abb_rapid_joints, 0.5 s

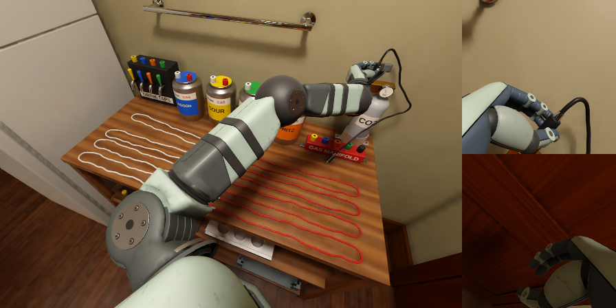R joints 170 32 10 99 76 -18 7, 430 -469 288, -1 0 -100, 34 -94 0, 26, tips 13 20 104, 20 58 105, 5 59 105, -8 34 56. L joints 113 8 31 51 30 36 76, 816 241 296, 97 -25 3, -25 -97 2, 10, tips 13 -25 105, 21 -48 106, 6 -48 105, -9 -36 47. Torso joints 593. Base. Head 52 50. Camera 101 59 582, 40 50 -77, 78 -62 0
T_ROB_R: MoveAbsJ [170.0,31.8,10.3,99.1,76.1,-18.1,6.5], vmax, fine, tool0;
T_ROB_R: g_MoveTo 25.8;
T_ROB_R: Set_thumb [12.7,20.1,104.3];
T_ROB_R: Set_index [19.9,58.4,105.3];
T_ROB_R: Set_middle [5.1,58.6,105.5];
T_ROB_R: Set_ring [-8.4,33.8,55.7];
T_ROB_L: MoveAbsJ [112.9,7.6,30.6,50.8,30.1,36.4,76.4], vmax, fine, tool0;
T_ROB_L: g_MoveTo 10.0;
T_ROB_L: Set_thumb [13.2,-25.2,105.0];
T_ROB_L: Set_index [20.6,-47.9,105.7];
T_ROB_L: Set_middle [6.0,-47.7,105.4];
T_ROB_L: Set_ring [-8.5,-36.1,46.6];
Set_torso [593.1];
Set_base [0.0,0.0,0.0];
Set_head [51.6,50.0];

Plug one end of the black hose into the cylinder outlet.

T_ROB_R: MoveAbsJ [170.2,31.8,10.2,99.2,76.2,-18.1,6.5], vmax, fine, tool0;
T_ROB_R: g_MoveTo 25.9;
T_ROB_R: Set_thumb [12.5,20.0,104.4];
T_ROB_R: Set_index [20.1,58.2,105.5];
T_ROB_R: Set_middle [5.1,58.8,105.5];
T_ROB_R: Set_ring [-8.4,33.7,55.4];
T_ROB_L: MoveAbsJ [113.3,7.8,30.6,51.4,30.2,36.2,76.3], vmax, fine, tool0;
T_ROB_L: g_MoveTo 17.3;
T_ROB_L: Set_thumb [13.9,-21.0,105.4];
T_ROB_L: Set_index [19.8,-52.7,105.9];
T_ROB_L: Set_middle [6.0,-52.7,105.7];
T_ROB_L: Set_ring [-8.5,-36.1,46.5];
